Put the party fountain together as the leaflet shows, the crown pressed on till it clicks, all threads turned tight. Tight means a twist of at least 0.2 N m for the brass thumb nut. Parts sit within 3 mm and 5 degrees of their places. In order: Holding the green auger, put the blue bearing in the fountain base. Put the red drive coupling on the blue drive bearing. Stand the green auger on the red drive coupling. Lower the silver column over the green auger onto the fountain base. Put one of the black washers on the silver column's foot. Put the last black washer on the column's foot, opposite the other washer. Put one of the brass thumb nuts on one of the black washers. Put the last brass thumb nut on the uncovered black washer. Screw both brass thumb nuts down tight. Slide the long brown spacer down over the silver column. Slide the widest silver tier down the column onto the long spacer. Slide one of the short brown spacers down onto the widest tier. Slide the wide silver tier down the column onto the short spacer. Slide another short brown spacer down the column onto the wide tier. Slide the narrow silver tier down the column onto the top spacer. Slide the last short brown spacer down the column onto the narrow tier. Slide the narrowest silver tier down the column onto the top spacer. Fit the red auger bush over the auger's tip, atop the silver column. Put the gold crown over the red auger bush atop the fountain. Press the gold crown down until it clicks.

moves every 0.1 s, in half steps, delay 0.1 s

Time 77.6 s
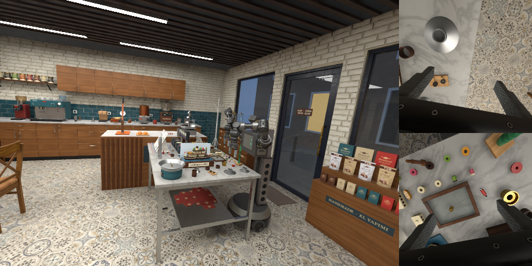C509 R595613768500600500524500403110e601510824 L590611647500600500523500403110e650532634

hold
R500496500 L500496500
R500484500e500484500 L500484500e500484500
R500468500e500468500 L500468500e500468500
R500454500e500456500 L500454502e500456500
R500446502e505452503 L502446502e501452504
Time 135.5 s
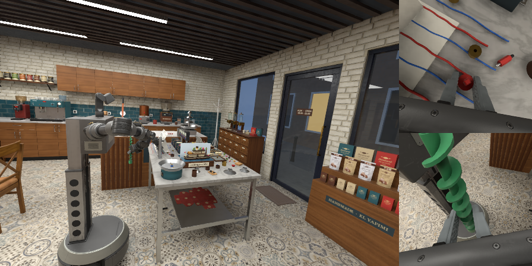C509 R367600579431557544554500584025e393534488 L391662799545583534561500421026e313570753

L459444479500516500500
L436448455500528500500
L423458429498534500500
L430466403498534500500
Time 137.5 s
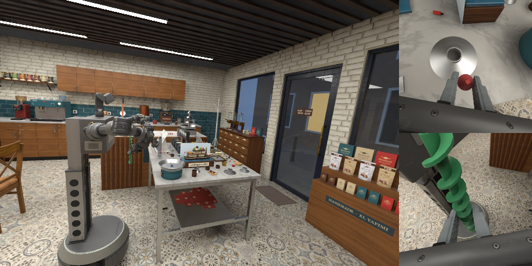C509 R367600578431557544554500584025e393534488 L403631700556583497495500400026e326547747

L565484392500514500500e591484425
L566482389500514500500e588482418
L565484392500516500500e576488420
L566484389500516498500e573494415
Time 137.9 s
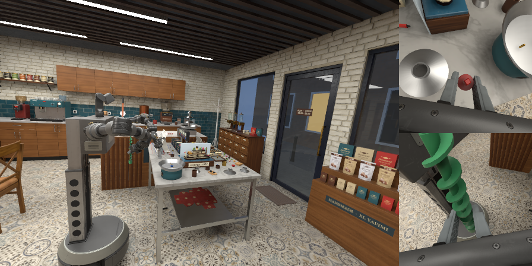C509 R367600578431557544554500584025e393534488 L417628677555583492485500401026e345544732

L567488391500516498500
L565492392500514500500
L567496391500514500500
L566500389500516498500
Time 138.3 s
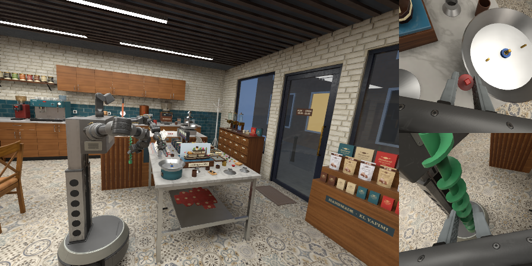C509 R367600578431557544554500584025e393534488 L430626655554583486475500403026e359544715

L565504392500516498500
L558506401500514498500
L552506412500512500500e531514406
L539504437500508500500e520508427
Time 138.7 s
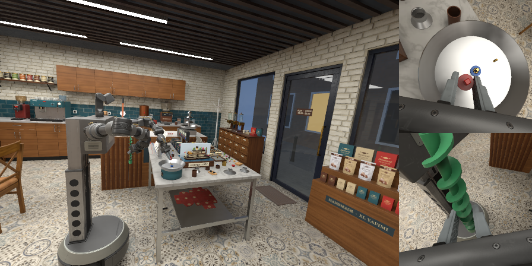C509 R367600578431557544554500584025e393534488 L443627633552583480465500406026e368548694

L527504458500506498500
L511512484
L504520497
L499524504
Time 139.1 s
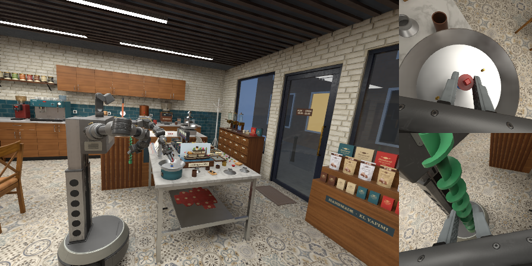C509 R367600578431557544554500584025e393534488 L448629626552583478461500408026e371550683

L498524502
L500514500
hold
hold
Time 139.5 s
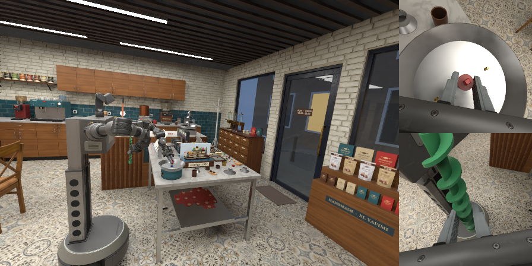C509 R367600578431557544554500584025e393534488 L448633626552583478461500408026e371553683

hold
L498504502
L498510502
L500514500
L500514500
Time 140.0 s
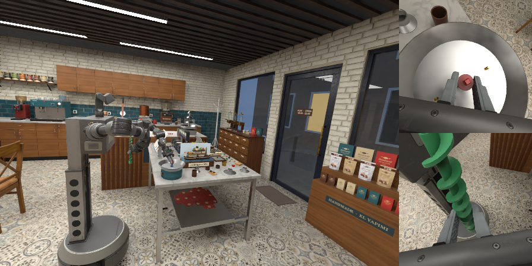C509 R367600578431557544554500584025e393534488 L447634626552583478461500408026e371553683

L498516500
L498520500
hold
hold
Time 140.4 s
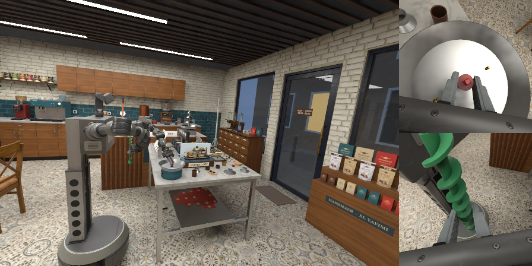C509 R367600578431557544554500584025e393534488 L447635626553582478461500408026e371555683

L498516500501500504500
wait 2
L498516500501500504510
hold
L500514500
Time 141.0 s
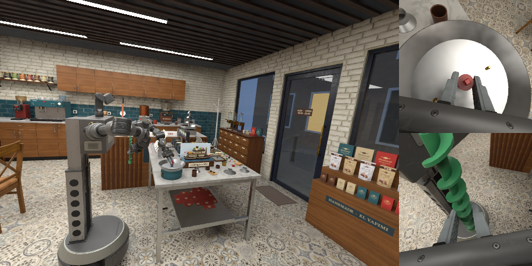C509 R367600578431557544554500584025e393534488 L447635626553582478462500408026e371555683

hold
L500498500500500500500
hold
L498490500
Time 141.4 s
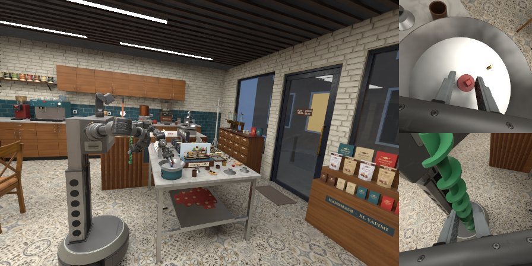C509 R367600578431557544554500584025e393534488 L448637626552583478462500408036e372556682

L500476500
L502464500
L502460498
L500468500
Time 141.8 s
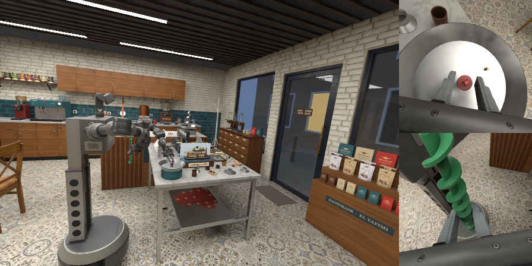C509 R368600578431557544554500584025e393534488 L448632626552583478462500408036e371553683

L500484500
hold
hold
L500500500500500500479
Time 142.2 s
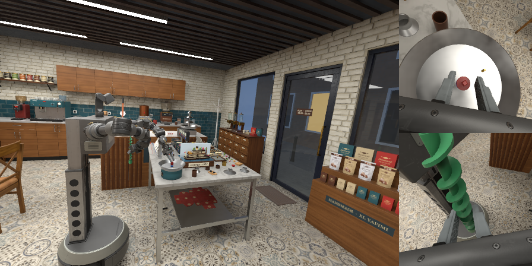C509 R367600578431557544554500584025e393534488 L448629626552583478462500408036e371550683

hold
hold
hold
L500504502
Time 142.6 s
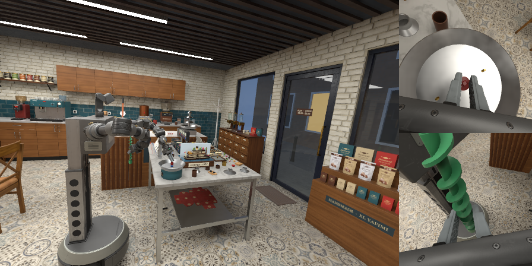C509 R367600578431557544554500584025e393534488 L448629626552583478462500408015e371550683

L500512502
L498520500
L498522500
L498528500
